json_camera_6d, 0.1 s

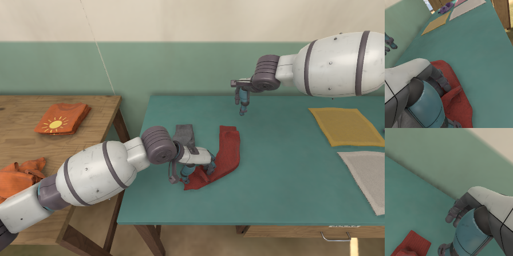R 207 -94 808, 0 70 72, 1 -72 70, 49, tips 21 23 153, 30 93 155, 5 93 154. L 21 176 710, 1 70 72, -88 34 -32, 70, tips 21 -13 153, 30 -103 155, 6 -103 154. Base. Head 0 46. Camera 1460, 0 -70 -72
{"right": {"position": [0.207, -0.094, 0.808], "rotation": [-1.000, -0.011, 0.005, 0.011, -0.718, 0.696], "gripper": 0.049, "thumb": [0.021, 0.023, 0.153], "index": [0.030, 0.093, 0.155], "middle": [0.005, 0.093, 0.154]}, "left": {"position": [0.021, 0.176, 0.710], "rotation": [0.466, 0.633, -0.619, -0.885, 0.341, -0.318], "gripper": 0.070, "thumb": [0.021, -0.013, 0.153], "index": [0.030, -0.103, 0.155], "middle": [0.006, -0.103, 0.154]}, "base": [0.000, 0.000, 0.000], "head": [0.001, 0.798]}

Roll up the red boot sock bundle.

{"right": {"position": [0.207, -0.094, 0.808], "rotation": [-1.000, -0.009, 0.005, 0.010, -0.719, 0.695], "gripper": 0.050, "thumb": [0.022, 0.023, 0.153], "index": [0.030, 0.093, 0.155], "middle": [0.006, 0.093, 0.154]}, "left": {"position": [0.021, 0.178, 0.711], "rotation": [0.466, 0.633, -0.618, -0.885, 0.341, -0.318], "gripper": 0.070, "thumb": [0.021, -0.012, 0.153], "index": [0.030, -0.103, 0.155], "middle": [0.006, -0.104, 0.155]}, "base": [0.000, 0.000, 0.000], "head": [0.001, 0.797]}
